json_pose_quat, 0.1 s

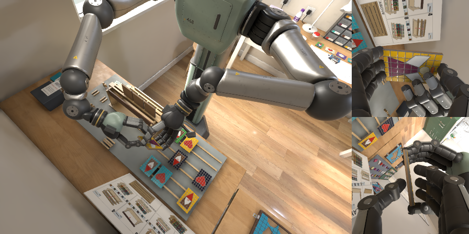R 618 114 1172, -34 85 -39, -78 -3 62, 13, tips 0 -16 145, 23 15 147, 0 15 146, -23 15 147. L 606 146 1168, 79 -13 -60, 56 -24 79, 83, tips 0 53 145, 23 -48 146, 0 -48 146, -23 -48 147. Base. Camera 776 296 1742, -45 -23 -86, -60 79 11
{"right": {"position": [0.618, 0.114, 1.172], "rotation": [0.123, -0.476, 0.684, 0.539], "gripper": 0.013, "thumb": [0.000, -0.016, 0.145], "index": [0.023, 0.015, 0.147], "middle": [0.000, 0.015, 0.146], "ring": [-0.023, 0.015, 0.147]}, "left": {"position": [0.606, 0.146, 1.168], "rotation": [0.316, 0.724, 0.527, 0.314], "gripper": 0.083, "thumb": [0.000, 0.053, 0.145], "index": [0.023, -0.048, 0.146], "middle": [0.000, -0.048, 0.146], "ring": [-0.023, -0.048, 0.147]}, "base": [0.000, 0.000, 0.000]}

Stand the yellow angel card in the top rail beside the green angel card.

{"right": {"position": [0.616, 0.120, 1.169], "rotation": [0.122, -0.477, 0.683, 0.540], "gripper": 0.005, "thumb": [0.000, -0.011, 0.145], "index": [0.023, 0.010, 0.147], "middle": [0.000, 0.011, 0.146], "ring": [-0.023, 0.009, 0.147]}, "left": {"position": [0.606, 0.145, 1.168], "gripper": 0.068, "thumb": [0.000, 0.020, 0.141], "index": [0.023, -0.030, 0.145], "middle": [0.000, -0.030, 0.145], "ring": [-0.023, -0.030, 0.146]}}
